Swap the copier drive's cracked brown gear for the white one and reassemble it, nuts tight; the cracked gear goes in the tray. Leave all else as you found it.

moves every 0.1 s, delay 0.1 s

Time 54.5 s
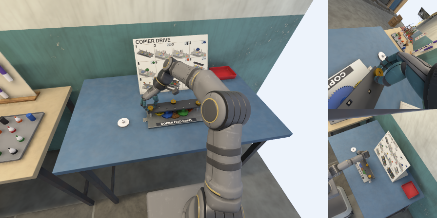C547 R484626371500600500404500471019t512523604i520555605m505554605e535565309 E491547

R497478501500510500500
R484476507500522500500
R469483512500533500500
R460495517500542501500
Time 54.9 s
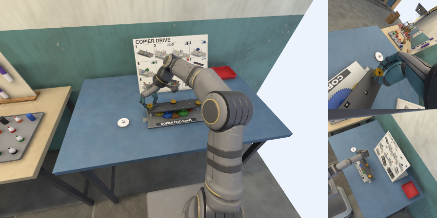C547 R482621371500600500402500480019t512523604i520555605m505554605e534563307 E491547

R458503517500545501500
R462512516500547501500
R466520514500547500500
R472530511500547500500
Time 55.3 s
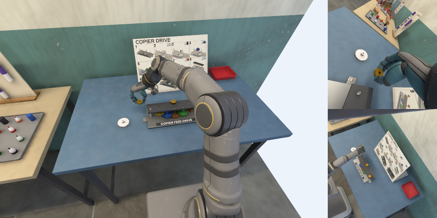C547 R469621377500600500404500528019t512523604i520555605m505554605e529560303 E491547

R479538508501546500500
R486543505501540501500
R492542503501533501500
R497534502501521501500
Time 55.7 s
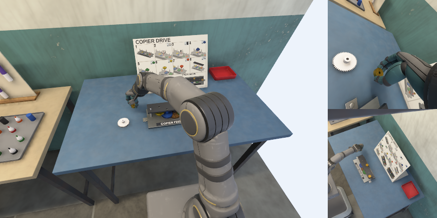C547 R462631379500600499427501568019t512523604i520555605m505554605e520560300 E491547

R500524501501511500500
R501513501
hold
hold
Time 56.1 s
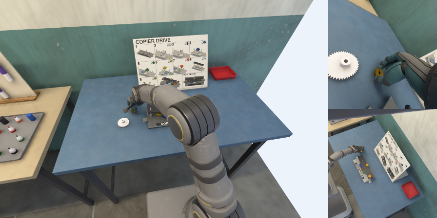C547 R460642380499600500445500584019t512523604i520555605m505554605e514561299 E491547

Rt504518494i499490497m500491496
R501499500
hold
hold
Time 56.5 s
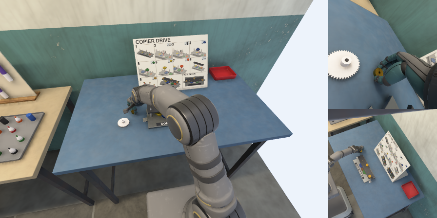C547 R460643380500600500445500584019t513523604i520555605m505554605e514561299 E491547

R501499500500498500500t501514496i499492498m500494498
R501499500500497500500t500505499i499497499m500498499
R501499500500497500500t500499500i500501500m500501500
Rt500499500i500501500m500501500
